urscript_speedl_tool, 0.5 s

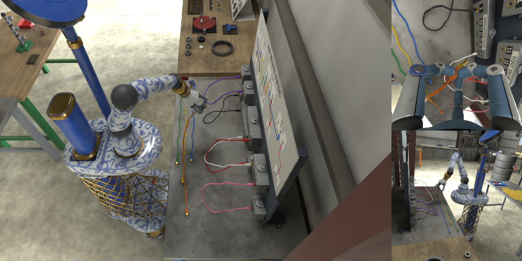R 1 1056 915, 52 85 5, 67 -38 -64, 8, tips 0 -13 132, 9 5 127, -9 10 133. Base. Camera 1305, -2 81 59, 100 3 0

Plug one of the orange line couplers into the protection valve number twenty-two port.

speedl(in_tool([-0.013, 0.019, 0.052, -0.34, -0.32, 0.40]), a=5)
rq_move(255)
set_thumb([0.000, -0.002, 0.001])
set_index([0.004, 0.005, 0.004])
set_middle([-0.003, 0.000, 0.002])
set_base([0.000, 0.000, 0.000])
